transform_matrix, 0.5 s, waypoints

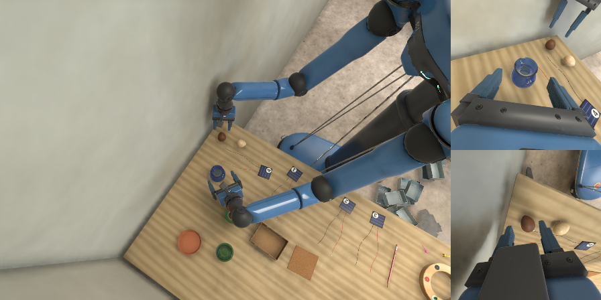R 625 -67 73, 9 19 -98, -99 8 -7, 54. L 640 183 84, 29 -76 -58, -94 -35 0, 94. Base. Camera 639 447 1162, -2 -34 -94, -100 5 0
right matrix: -0.061 -0.994 0.086 0.625 -0.979 0.077 0.190 -0.067 -0.195 -0.073 -0.978 0.073; gripper: 0.054
left matrix: 0.204 -0.935 0.290 0.640 -0.539 -0.354 -0.764 0.183 0.817 -0.001 -0.577 0.084; gripper: 0.094
base: 0.000 0.000 0.000

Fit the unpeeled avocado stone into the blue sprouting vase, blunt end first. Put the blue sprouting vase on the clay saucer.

right matrix: -0.031 -0.996 0.083 0.628 -0.979 0.047 0.199 -0.053 -0.202 -0.075 -0.976 0.019
left matrix: 0.208 -0.933 0.294 0.658 -0.537 -0.361 -0.763 0.140 0.818 0.001 -0.576 0.033
